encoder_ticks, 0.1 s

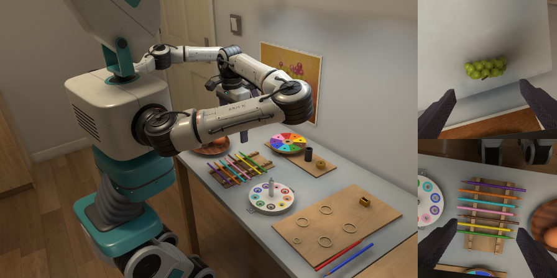R joints 106 45 -86 123 -72 96 -91, 350 -160 169, 0 0 -100, 18 98 0, 99. L joints 97 8 -106 47 -81 65 17, 690 67 90, 32 -12 -94, 37 93 0, 106. Torso joints 298. Base. Camera -291 -864 702, 52 69 -50, 76 -64 -9
3253,2565,1067,3445,1223,3145,1011,99,3155,2137,846,2579,1130,2791,2242,106,298,0,0,2048

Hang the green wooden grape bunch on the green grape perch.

3253,2564,1067,3445,1223,3145,1011,99,3126,2142,841,2583,1121,2761,2239,106,298,0,0,2048
